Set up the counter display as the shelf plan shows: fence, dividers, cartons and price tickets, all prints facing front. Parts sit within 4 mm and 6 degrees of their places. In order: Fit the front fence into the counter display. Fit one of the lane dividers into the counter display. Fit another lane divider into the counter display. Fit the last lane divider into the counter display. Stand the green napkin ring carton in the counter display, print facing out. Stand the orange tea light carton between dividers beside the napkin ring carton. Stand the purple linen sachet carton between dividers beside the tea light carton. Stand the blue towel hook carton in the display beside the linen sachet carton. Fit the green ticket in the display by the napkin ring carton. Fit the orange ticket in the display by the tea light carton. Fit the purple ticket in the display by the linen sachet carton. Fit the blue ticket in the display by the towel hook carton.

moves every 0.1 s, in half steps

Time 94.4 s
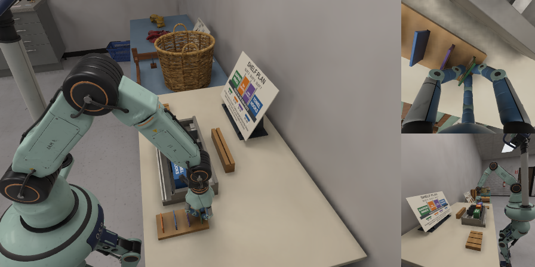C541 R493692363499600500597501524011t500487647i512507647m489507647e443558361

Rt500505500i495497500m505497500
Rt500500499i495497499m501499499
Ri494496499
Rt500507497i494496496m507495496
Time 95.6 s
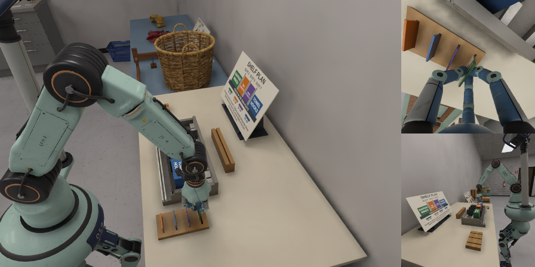C541 R489681364499600500597501524000t500491646i505505646m495505645e435551360

R396466517
R384478525
R384480538
R400484565
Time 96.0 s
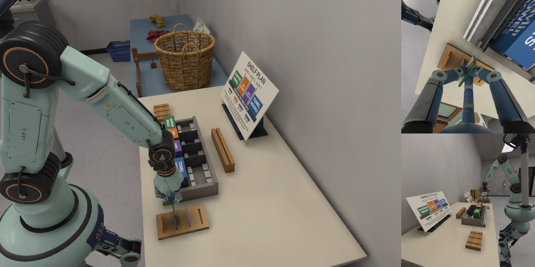C541 R465675370500600499597500524000t500491646i505505646m495505645e418541361

R417486592
R441490613
R463492621
R474494630503500503500
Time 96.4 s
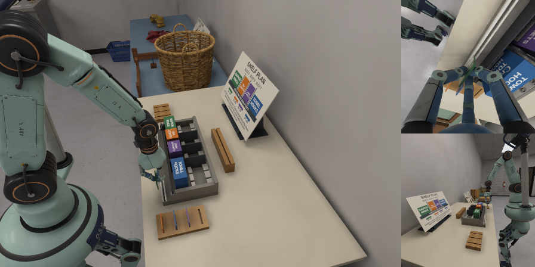C541 R452672392500600498597501524000t500491646i505505646m495505645e410538367

R475494628
R475494628
R476494631
R476494631
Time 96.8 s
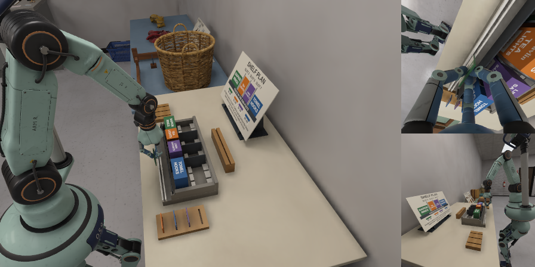C541 R447671419499600499597501524000t500491646i505505646m495505645e412541378

R477494627
R477494627
R475494628
R476500621
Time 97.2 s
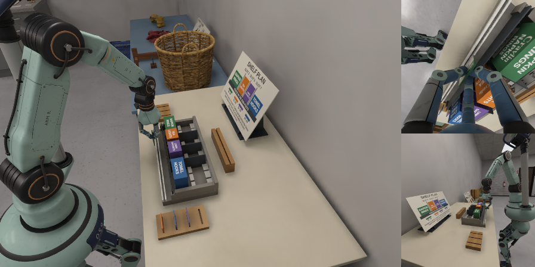C541 R442669446499600499597501524000t500491646i505505646m495505645e413546392

R479512605503502500500
R488534573
R494550542
R499544517502500501500
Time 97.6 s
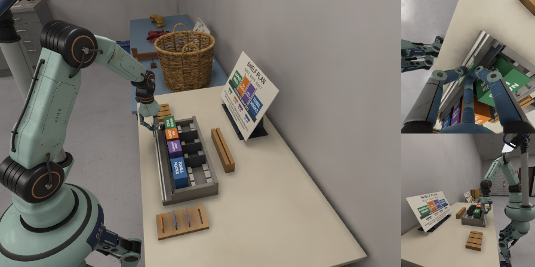C541 R439676463500600499597501523000t500491646i505505646m495505645e414554405

R499528504
R500514500
R500508500
hold
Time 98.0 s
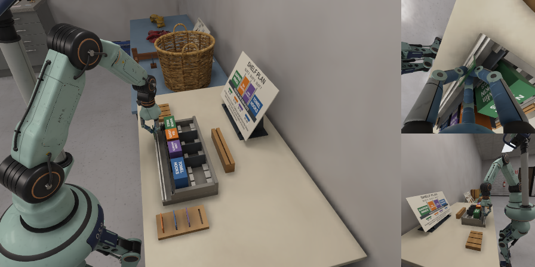C541 R439680464499600500597501523000t500491646i505505646m495505645e415556407

hold
hold
R501502498
R504506498
R506510500500500503500
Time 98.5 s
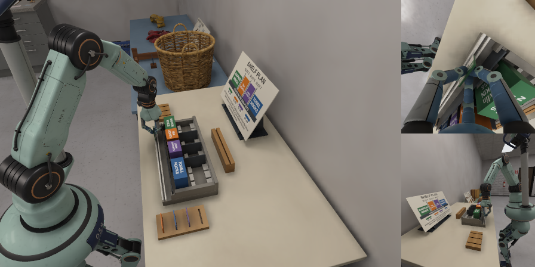C541 R439681463499600500597501523000t500491646i505505646m495505645e416557407

R507510501
R507510501500500503500
R503510500
R500512500
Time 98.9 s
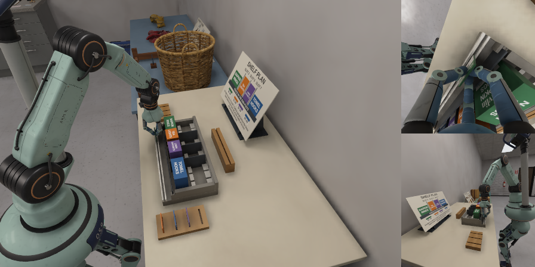C541 R440683463497600500597503523000t500491646i505505646m495505645e417558408

R500512500
R500510500
R500510500
R500512500
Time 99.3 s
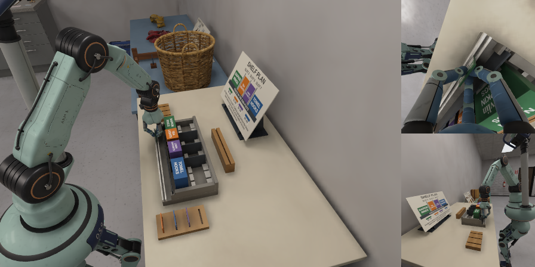C541 R440685464497600500597503523000t500491646i505505646m495505645e418559409

hold
hold
R500502500
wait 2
Rt500520488i478486482m522485482
R502504501t500508495i492494493m509493493
Rt500496500i505502500m495502500
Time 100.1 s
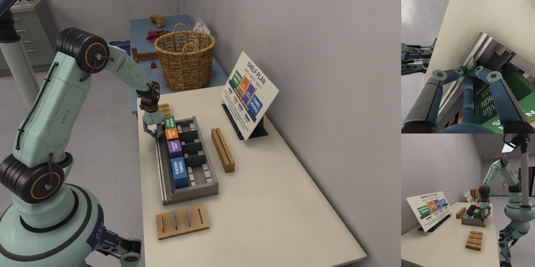C541 R440686464497600500597503523000t500490646i505505646m495505645e418560410

Rt500493500i509504501m491504501
R500504500t500493501
Rt500495501m493502502
Rt500499501m497501501
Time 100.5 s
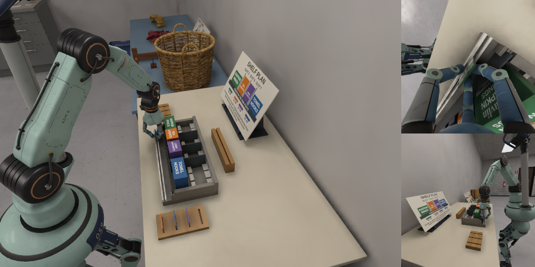C541 R440687464497600500597503523016t500483647i513508646m486508646e418560410

R500496500t500498500i503501500m497501500
R500484500
R501464498
R501440493m499501500
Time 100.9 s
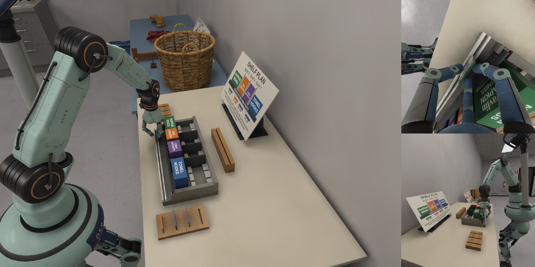C541 R440683463497600500597503523021t500481647i516509646m484509646e417558408

R504428480
R510442448
R516468416
R519488393
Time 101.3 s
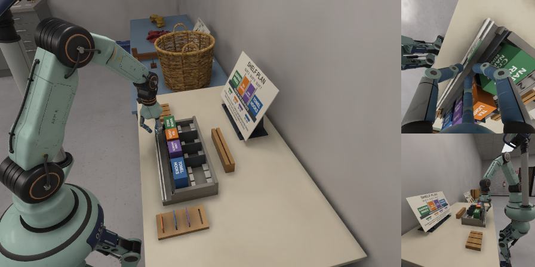C541 R442671453497600500597503523022t500481647i516509646m484510646e414549397

R523500380498500499500
R524504376
R523502373
R521502376
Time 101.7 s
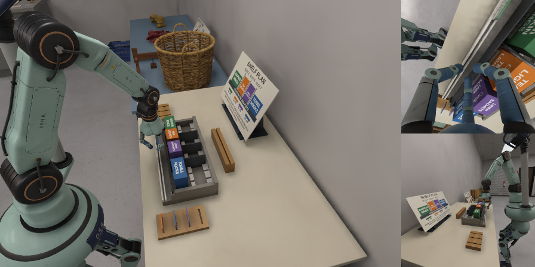C541 R447671426497600501597502523022t500481647i516509646m483510646e414543382

R522502377
R523502373497500497500
R525502372
R523502373
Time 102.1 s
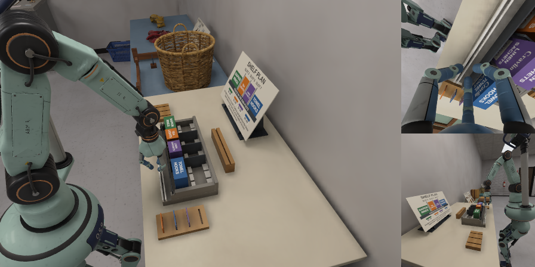C541 R451672402498600501597502523022t500481647i516509646m483510646e411539369

R523504373
R525504372
R525504374497500497500
R523508380
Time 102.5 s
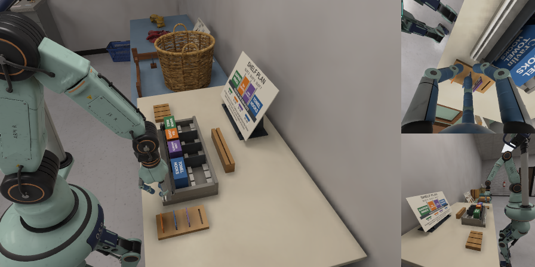C541 R456672372499600501597501523022t500481647i516509646m483510646e410538361

R520518399
R515540429
R509554461
R506546484
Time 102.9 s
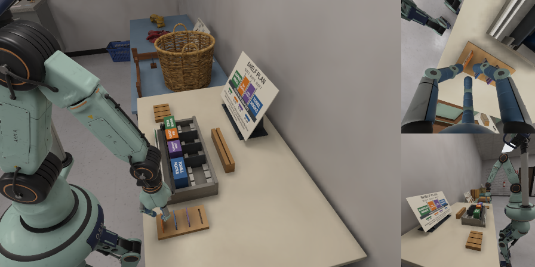C541 R459680356499600501597501523022t500481647i516509646m483510646e418541357

R501528496
R500514500
hold
hold
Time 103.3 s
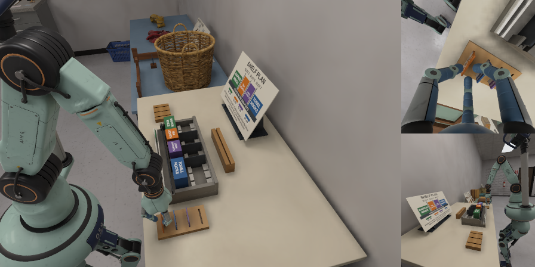C541 R459684355499600500597501523022t500481647i516509646m483510646e422543357

R500500500
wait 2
R499508502
R499516502
R500526503
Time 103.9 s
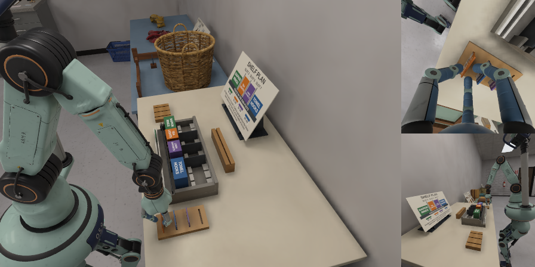C541 R459685356499600500597501523022t500481647i516509646m483510646e424544357

R500534503t500505500i496498500m504498500
R499528502
R498520499t500505500i496498500m504498500
R500510500t500505500i496497500m504497500
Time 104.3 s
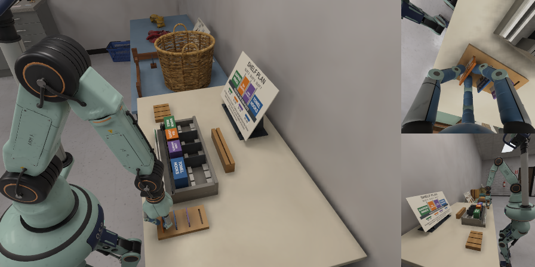C541 R459691356499600500597501523015t500485647i514508647m486508647e430547357

Rt500505500i496498500m504497500
R500500500t500505500i496497500m504497500
Rt500500499i499500500m505497500
Rm505497499
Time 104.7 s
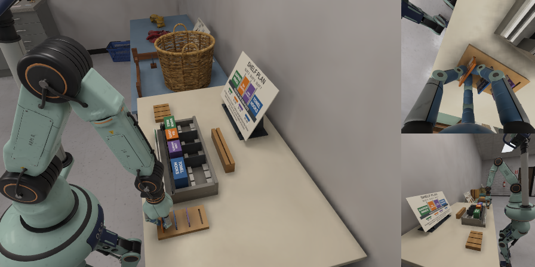C541 R459692356499600500597501523007t500489647i510506647m490506647e430548357

Rt500500499m506496499
Rt500507497i493495496m506496496
Rt500517492i482489488m516490488
R500498500t500524486i474484480m524484479
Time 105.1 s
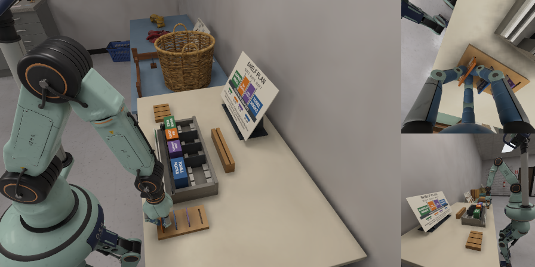C541 R459692356499600500597501523001t500489646i507505645m494505646e430548357

R500484500t500525484i474484478m525483477
R500468503
R497448516t500523485
R493438536
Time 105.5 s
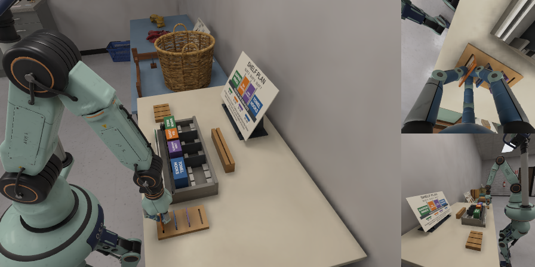C541 R459685357499600500597501523000t500491646i505505645m495505646e423543357

R488450571m526483477
R484468602
R483480619
R481484622
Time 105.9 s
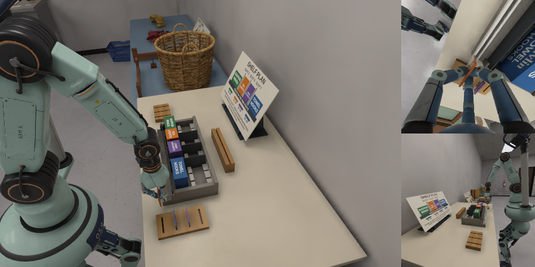C541 R456677376499600499597501523000t500491646i505505645m495505646e414539364

R479484627
R481486625
R481486625504500501500
R481486625
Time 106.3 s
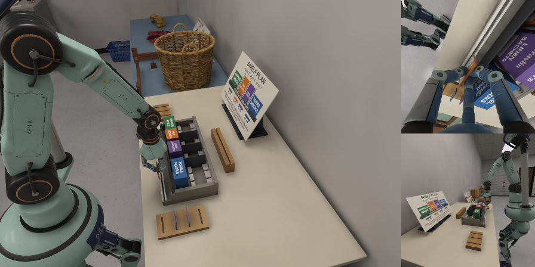C541 R452673403500600499597500523000t500491646i505505645m495505646e413540372

R479486624
R479486624
R481494615
R483506601
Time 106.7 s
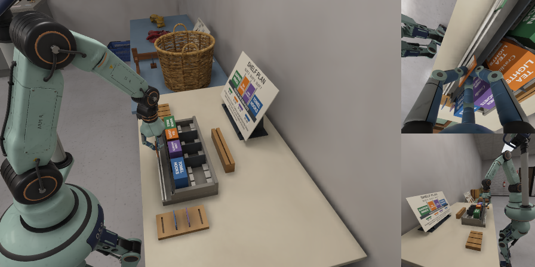C541 R448670426500600499597500523000t500491646i505505645m495505646e413543383

R489528572
R495548540
R498544514
R499528504
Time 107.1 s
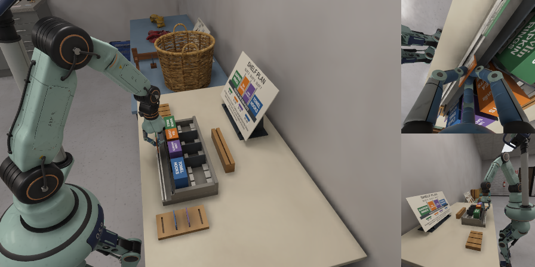C541 R446678439499600499597501523000t500491646i505505645m495505646e417549393

R500514500
R500508500
R500504500
hold
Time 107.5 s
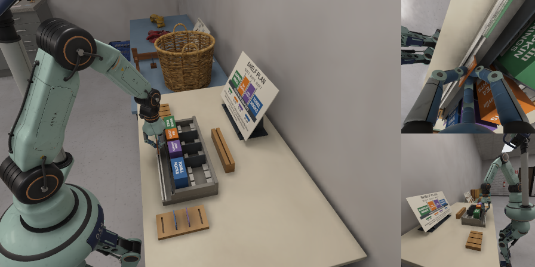C541 R446680439500600500597500523000t500491646i505505645m495505646e418549394

hold
R500502500
R498506499500498503500
R497510497
R497512497499500502500
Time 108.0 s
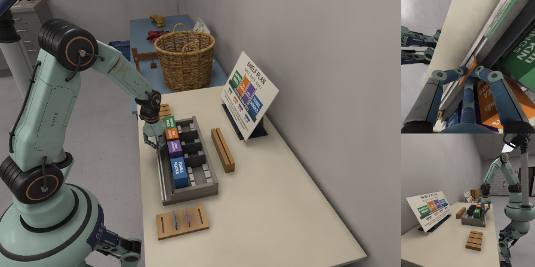C541 R446682439498600500597502524000t500491646i505505645m495505646e419550394

R497512497497500503500
R498510499
R500510500
R500512500
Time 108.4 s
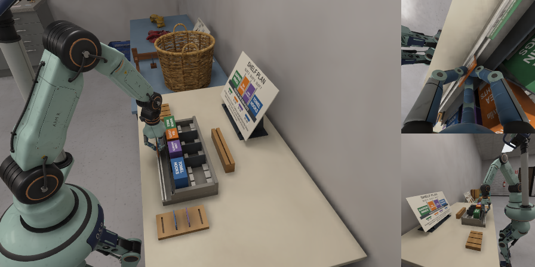C541 R445684439497600499597503524000t500491646i505505645m495505646e420551395

R500512500
R500510500
R500510500
R500508500
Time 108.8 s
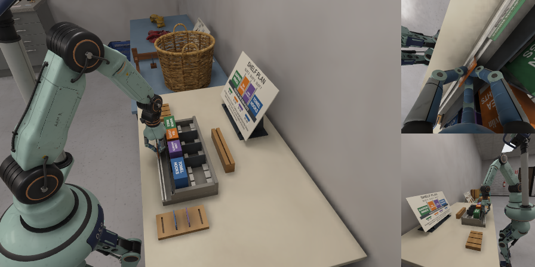C541 R445686439497600499597503524000t500491646i505505645m495505646e421553397

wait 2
R500504500t500514492i484490488m517489487
R501506498t500502499i497498498m503498498
Rt500498500i501501500m499501500
Rt500496500i503502500m497502500
Rt500495500i504502500m494503500
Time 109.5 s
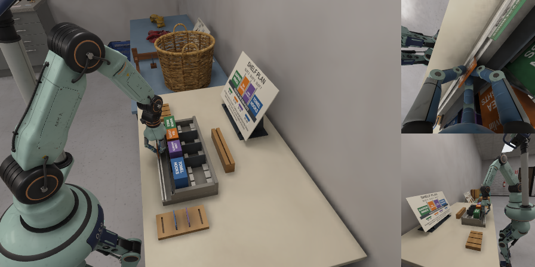C541 R446687439497600499597503524006t500487646i508507645m493506646e421553397

Rt500495500i505502501m494502500
Rt500497500i505501501m494501500
hold
R502492501t500498501i505502501m496502501
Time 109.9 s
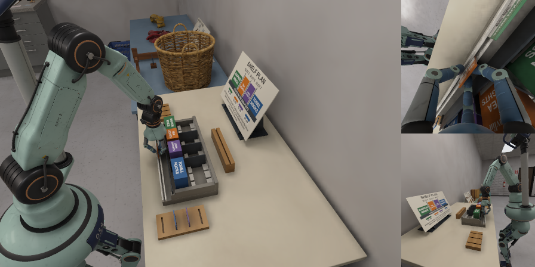C541 R446687438497600499597503524015t500483646i513508646m487508646e421553397

R502478501m497502501
R500458497
R501434490t500499500
R503432471m499500500
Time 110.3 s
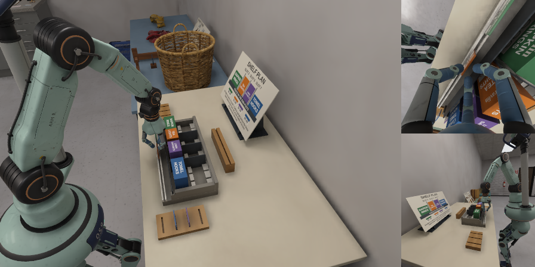C541 R446676437497600499597503524021t500482647i516510647m484509647e418548392

R509450440
R516474409
R519492391
R518500379498500499500
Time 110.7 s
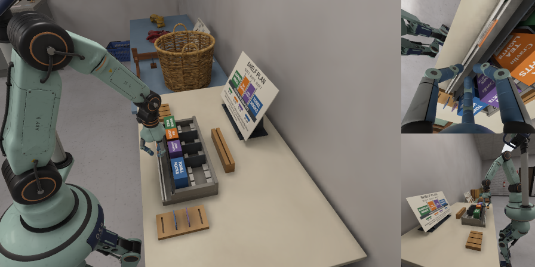C541 R449671417497600500597503524022t500481647i516510647m484509647e413542379

R521502376
R521502373498500499500
R522502372
R524504376
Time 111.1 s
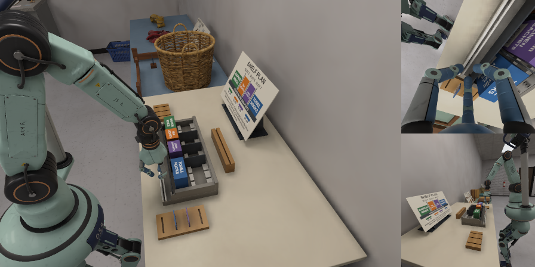C541 R453671393497600501597502524022t500481647i516510647m484509647e410538367

R529504375497500497500
R546504384
R572502406
R593506430
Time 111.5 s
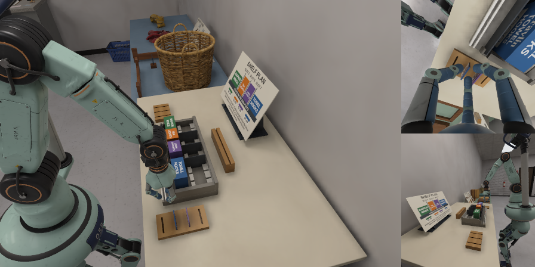C541 R463672369498600501597502524022t500481647i516510647m484509647e413539360

R604516449
R588530467497500497500
R558548481
R528552492
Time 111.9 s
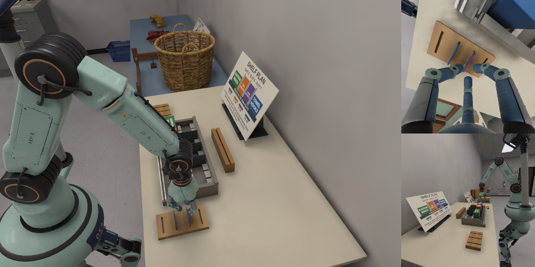C541 R481679361498600500597502524022t500481647i516510647m484509647e428546359

R511540499
R504522501
R500512500
hold
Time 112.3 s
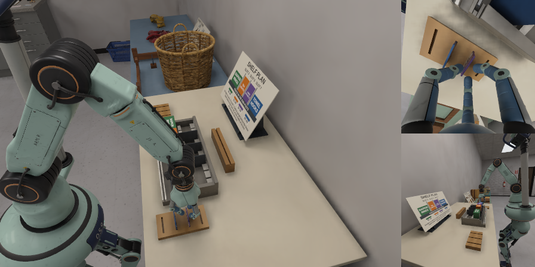C541 R481684361499600500597501524022t500481647i516510647m484509647e433550359

hold
hold
R500508500
R500516500
R500528500502502501500
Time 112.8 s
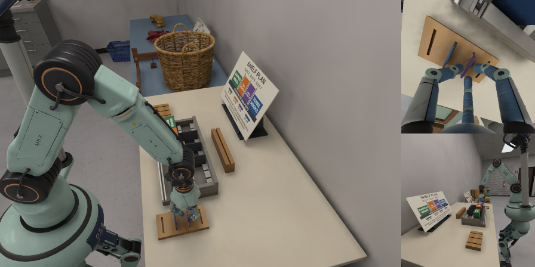C541 R481686361499600500597501523022t500481647i516510647m484509647e434551359

R502534501t500505500i496497500m504498500
R502530501
R500518500t500505500i496497500m504498500
R498510499t500505500i495497500m505497500
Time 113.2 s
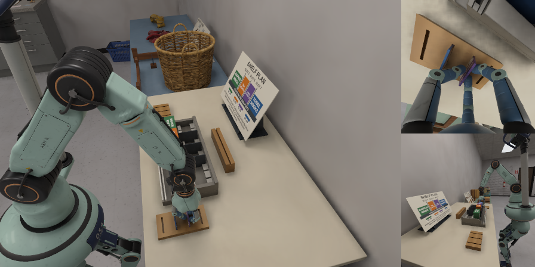C541 R482691361498600500597501523013t500486647i513507647m487508647e439554359

Rt500505500i495497500
Rt500505500i495497500m505497500
Rt500500499i499499499m505497499
Rm506496499
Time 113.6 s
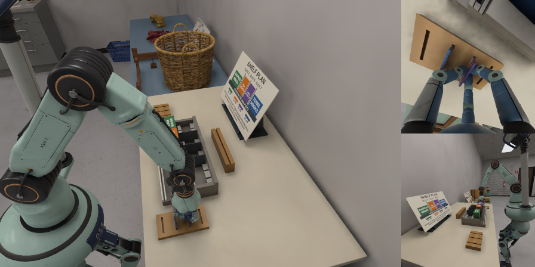C541 R481692361499600500597501523006t500488647i509506647m491506647e439554359

Rt500500499m506496499
Rt500512495i487492493m511493493
Rt500521489i477487484m520487483
R499498502t500527484i471483476m527483474
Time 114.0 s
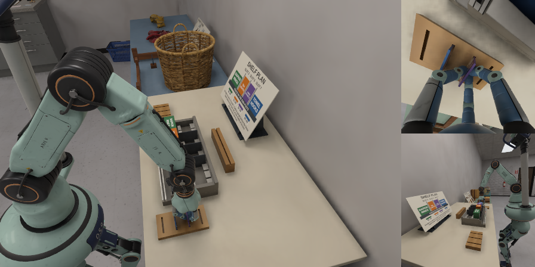C541 R481692361499600500597501523000t500490646i506505645m495504646e439554359

R500486500t500525484
R499472502m526483476
R489454504
R474438509
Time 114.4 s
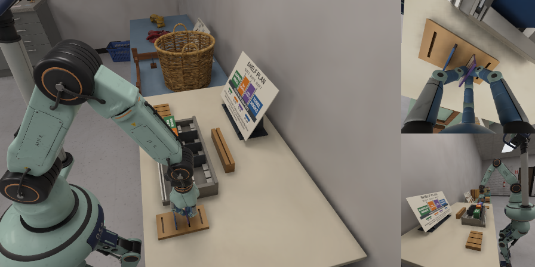C541 R480684362499600500597501523000t500491646i506505645m495505646e434550359

R443446518
R419464528500500500500
R409472546
R413476563
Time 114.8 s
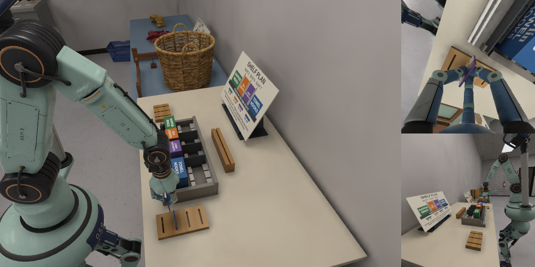C541 R463676370500600500597500523000t500491646i506505645m495505646e418541361

R435482584
R458486603
R475486613
R483488616
